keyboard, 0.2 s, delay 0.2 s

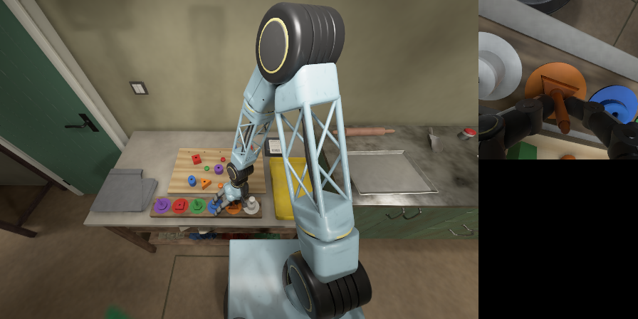R -28 849 396, -11 99 -5, -93 -12 -33, 8, tips 0 -16 175, 30 99 175, 0 16 178, -30 95 177. Base. Camera 924, 0 78 62, 100 0 0

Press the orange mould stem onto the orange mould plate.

> z7 thumb 0 -5 1 index 0 2 -1 middle 0 5 0 ring 0 2 -1
